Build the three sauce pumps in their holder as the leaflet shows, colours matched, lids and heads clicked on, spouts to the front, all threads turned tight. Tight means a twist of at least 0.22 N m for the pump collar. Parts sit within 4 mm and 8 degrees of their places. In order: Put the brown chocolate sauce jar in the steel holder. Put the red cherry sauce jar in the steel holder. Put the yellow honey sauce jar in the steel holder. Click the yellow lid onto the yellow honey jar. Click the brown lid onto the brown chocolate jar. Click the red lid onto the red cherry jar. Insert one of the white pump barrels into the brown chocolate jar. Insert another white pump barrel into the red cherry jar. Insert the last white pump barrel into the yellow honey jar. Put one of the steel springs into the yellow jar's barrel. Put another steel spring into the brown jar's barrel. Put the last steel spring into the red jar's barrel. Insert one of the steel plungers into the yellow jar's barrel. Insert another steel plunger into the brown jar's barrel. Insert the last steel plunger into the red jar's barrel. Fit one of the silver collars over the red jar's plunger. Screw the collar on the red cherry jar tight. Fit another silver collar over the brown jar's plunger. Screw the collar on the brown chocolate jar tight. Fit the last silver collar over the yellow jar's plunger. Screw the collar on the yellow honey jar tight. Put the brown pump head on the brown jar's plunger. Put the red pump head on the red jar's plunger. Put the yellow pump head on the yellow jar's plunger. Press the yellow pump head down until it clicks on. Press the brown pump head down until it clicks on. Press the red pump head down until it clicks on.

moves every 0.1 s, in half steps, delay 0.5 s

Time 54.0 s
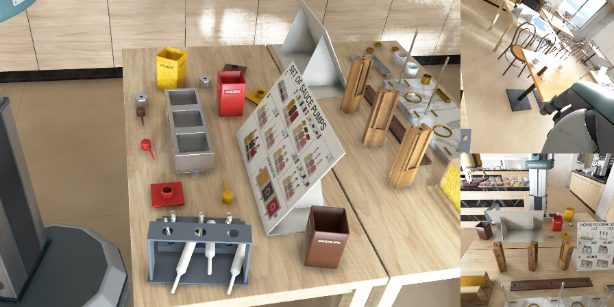C540 R476558433501600501577500436072t515488623i516605624m506544575e384486503

B552500500
B542500500
B528500500
hold
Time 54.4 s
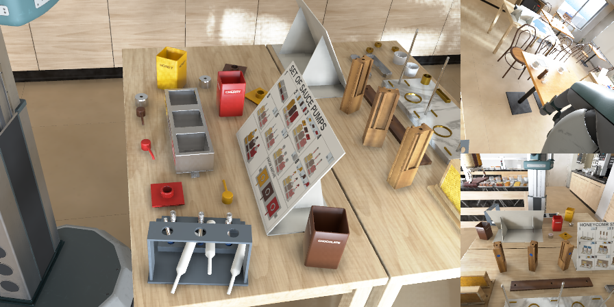C540 R491558432501600501577500436072t515488623i516605624m506544575e400486501

hold
hold
hold
hold
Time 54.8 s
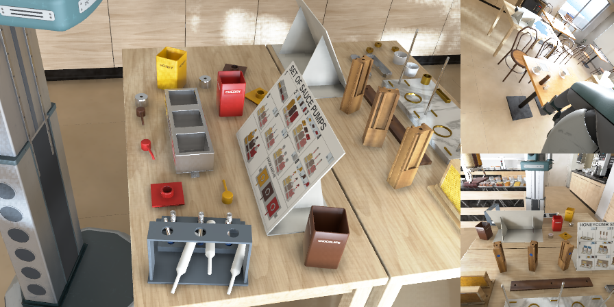C540 R513558429500600501577500436072t515488623i516605624m506544575e421486499

hold
hold
hold
hold
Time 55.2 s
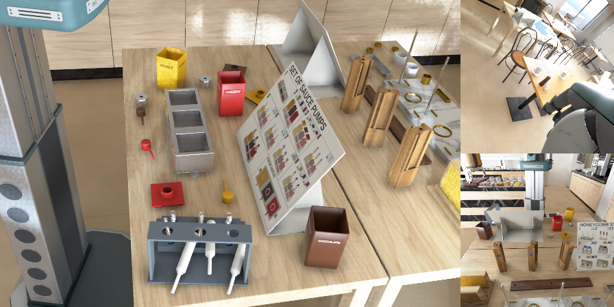C540 R515557429501600501577500436072t515488623i516605624m506544575e424486499

hold
R514522501498496501500
R523546502497492503500
R535572504496488501500
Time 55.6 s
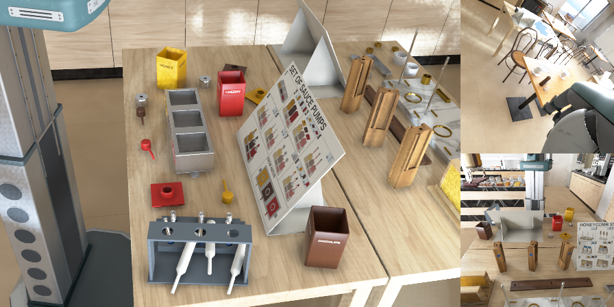C540 R516558429500600501577500436072t515488623i516605624m506544575e424486499

R545588507494486502500
R550598507494484502500
R550600507494484502500
R549598508494482502500
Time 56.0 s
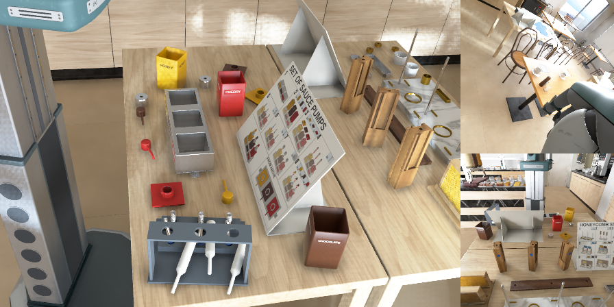C540 R517559429500600500577500437072t515488623i516606624m506544575e425486498

R549598508493484501500
R549598508493484501500
R550598507493484501500
R550598507494484502500
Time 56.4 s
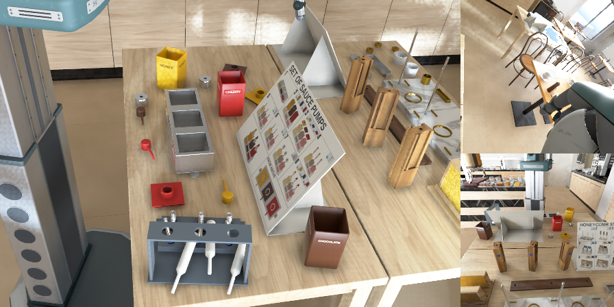C540 R525576430498600497583500445072t515488623i516606624m506544575e434488492

R550598507493484501500
R549598508493484501500
R549598508493486501500
R549598508493486501500
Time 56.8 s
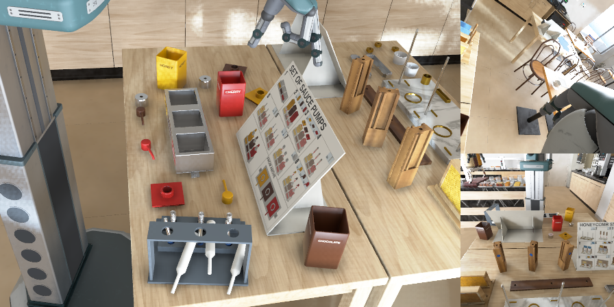C540 R535596431497600492589499455072t515488623i516606624m506544575e448494485

R550598507493486501500
R549598508493486501500
R549598508493486501500
R548600507493486501500
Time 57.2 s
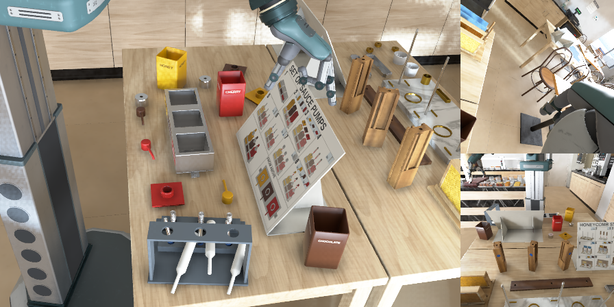C540 R545617432496599487594499465072t515488623i516606624m506544575e462505478

R548600507493486501500
R545600507493488501500
R545600507494488500500
R543600508494488500500
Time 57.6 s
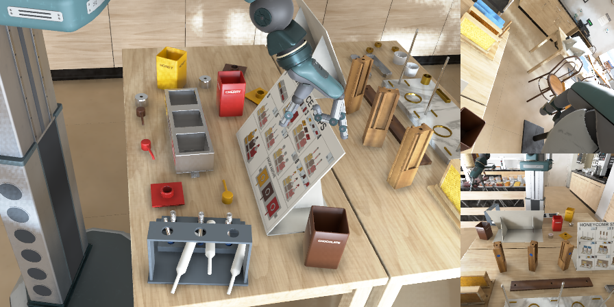C540 R554637433496598482597500475072t515488623i516606624m506544575e476519474

R542602506494488500500
R538600505494490500500
R532596504494492500500
R522580505496494498500
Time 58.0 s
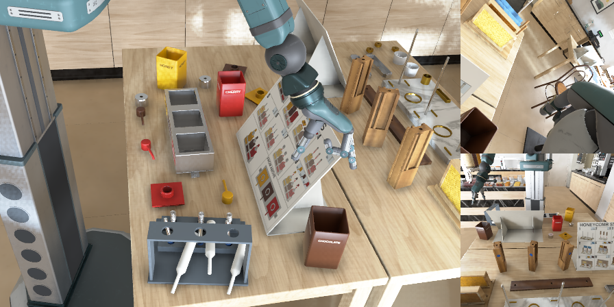C540 R564658434496597478599500484072t515488623i516606624m506544575e486538471

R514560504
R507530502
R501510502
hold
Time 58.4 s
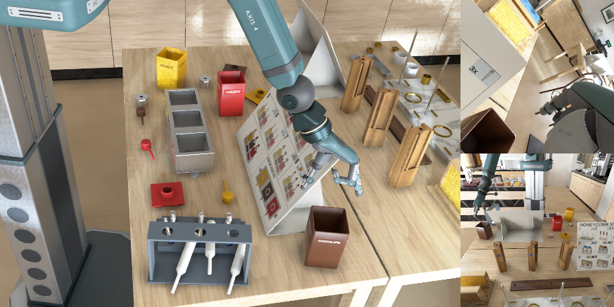C540 R572679435497596474600501492072t515488623i516606624m506544575e493560471

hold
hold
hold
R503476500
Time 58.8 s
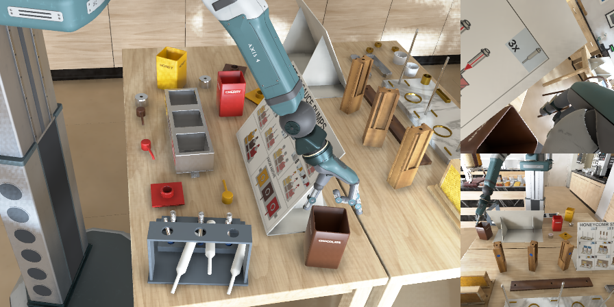C540 R575692436498596472600501495072t515488623i516606624m506544575e494574472

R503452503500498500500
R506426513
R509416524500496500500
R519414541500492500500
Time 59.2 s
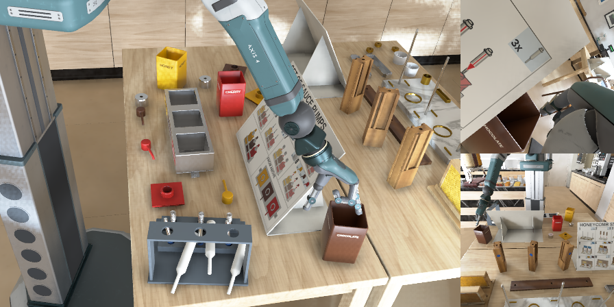C540 R575692436498596472600500495072t515488623i516606624m506544575e494574472

R525426560500488500500
R532444578501486502500
R535460585501484502500
R533470592500484500500
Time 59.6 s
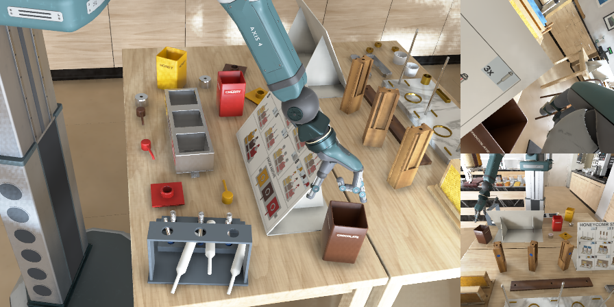C540 R576681437499596472600500496072t515488623i516606624m506544575e494566472

R529474596500484500500
R521474600500484500500
R518476602501484502500
R514476603500484500500
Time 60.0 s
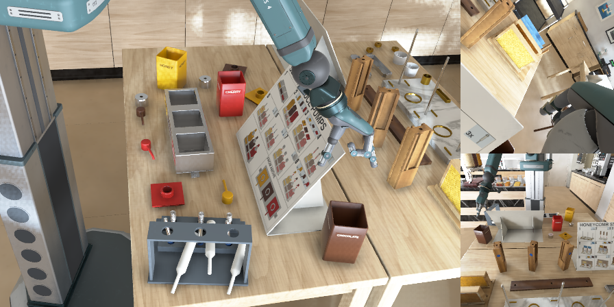C540 R582667450501596471600500504072t515488623i516606624m506544575e494553478

R513476602500484500500
R508476600500484500500
R507476596500484500500
R503482578500488500500
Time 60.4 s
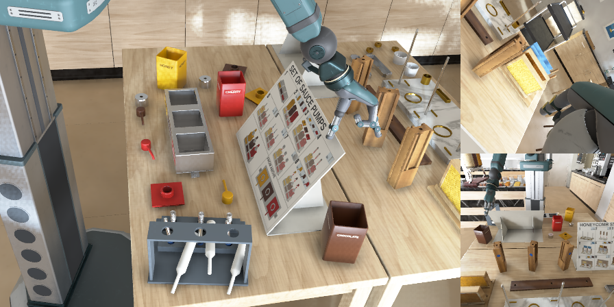C540 R587662470505596472599500516072t515488623i516606624m506544575e496548488

R501488557500492500500
R500494531501496502500
hold
R500500503500500500500
